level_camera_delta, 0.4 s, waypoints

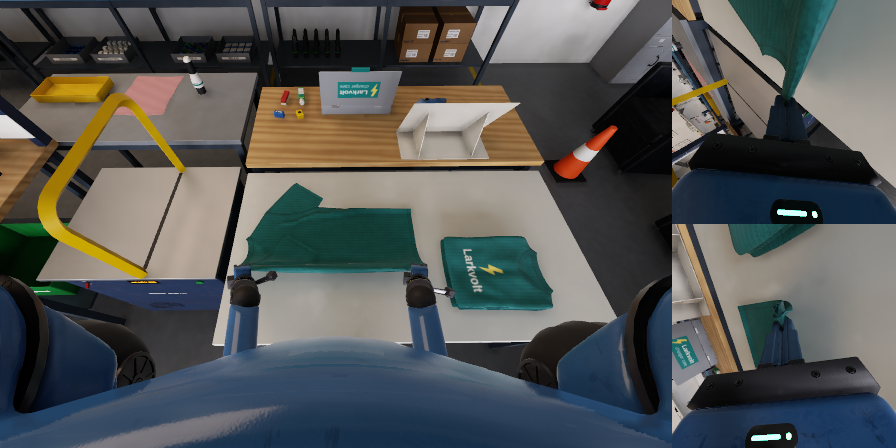R 285 854 314, 26 72 64, 1 66 -75, 4. L -329 853 310, -38 69 62, 0 67 -74, 4. Base. Head 0 60. Camera 953, 0 87 50, 100 0 0

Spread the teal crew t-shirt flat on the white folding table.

R501533467498500500496 L499534466497499500496 B500500500
